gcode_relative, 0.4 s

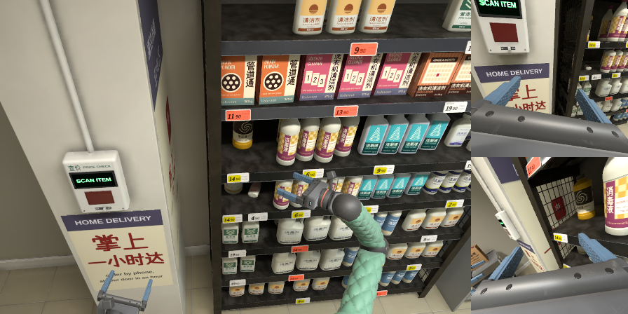R 464 -495 340, 100 5 -7, 5 -99 -12, 110. L 689 35 174, 55 -83 -7, -83 -52 -21, 110. Camera 97 291 1141, 47 -62 -63, -78 -63 3

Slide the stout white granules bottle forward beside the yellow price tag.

T1 G91 G1 X26.2 Y-8.3 Z-24.8 A-0.6 B2.9 C-7.6 S110.0
T2 G91 G1 X0.0 Y-0.1 Z0.0
